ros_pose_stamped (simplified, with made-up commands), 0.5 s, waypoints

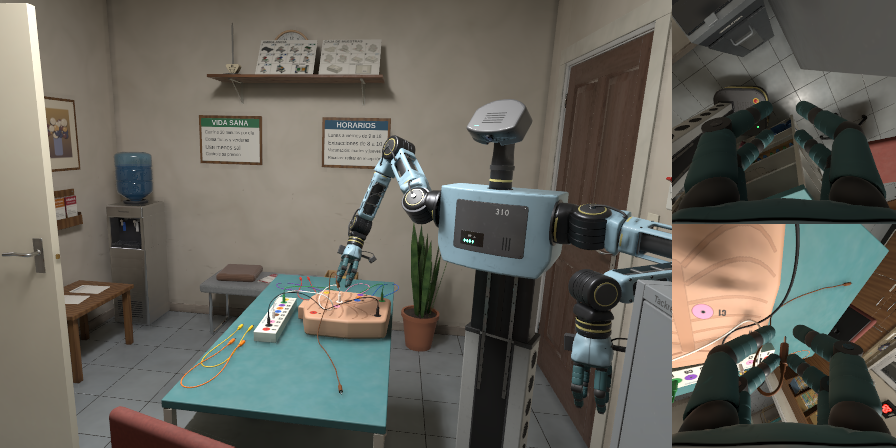R 117 -494 199, 56 9 -82, 56 69 46, 17, tips 18 -17 131, 19 17 131, -19 10 130, -19 -12 131. L 368 319 208, -1 10 -99, 100 1 -1, 24, tips 19 20 131, 19 -20 131, -19 -20 131, -19 20 131. Base. Camera 1286 400 693, -77 -61 -19, -63 78 2
right_pose: {position: {x: 0.1174, y: -0.4937, z: 0.1992}, orientation: {x: 0.363, y: 0.883, z: 0.157, w: 0.254}}
right_gripper: {position: 0.0173}
right_thumb: {thumb_x: 0.0183, thumb_y: -0.0166, thumb_z: 0.1309}
right_index: {index_x: 0.0186, index_y: 0.0170, index_z: 0.1311}
right_middle: {middle_x: -0.0186, middle_y: 0.0103, middle_z: 0.1305}
right_ring: {ring_x: -0.0186, ring_y: -0.0120, ring_z: 0.1312}
left_pose: {position: {x: 0.3675, y: 0.3186, z: 0.2076}, orientation: {x: -0.704, y: -0.708, z: -0.034, w: 0.038}}
left_gripper: {position: 0.0235}
left_thumb: {thumb_x: 0.0187, thumb_y: 0.0200, thumb_z: 0.1312}
left_index: {index_x: 0.0186, index_y: -0.0197, index_z: 0.1310}
left_middle: {middle_x: -0.0186, middle_y: -0.0196, middle_z: 0.1315}
left_ring: {ring_x: -0.0186, ring_y: 0.0202, ring_z: 0.1313}
base: {forward: 0.0000, left: 0.0000, turn_left: 0.000}

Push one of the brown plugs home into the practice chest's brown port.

right_pose: {position: {x: -0.0103, y: -0.5512, z: 0.1761}, orientation: {x: 0.117, y: 0.966, z: 0.005, w: 0.231}}
right_gripper: {position: 0.0170}
right_index: {index_x: 0.0186, index_y: 0.0171, index_z: 0.1311}
right_middle: {middle_x: -0.0186, middle_y: -0.0021, middle_z: 0.1247}
right_ring: {ring_x: -0.0196, ring_y: 0.0025, ring_z: 0.1253}
left_pose: {position: {x: 0.3681, y: 0.3182, z: 0.2077}, orientation: {x: -0.704, y: -0.708, z: -0.034, w: 0.038}}
left_index: {index_x: 0.0186, index_y: -0.0198, index_z: 0.1309}
left_ring: {ring_x: -0.0186, ring_y: 0.0201, ring_z: 0.1313}
base: {forward: -0.0001, left: -0.0001, turn_left: 0.000}
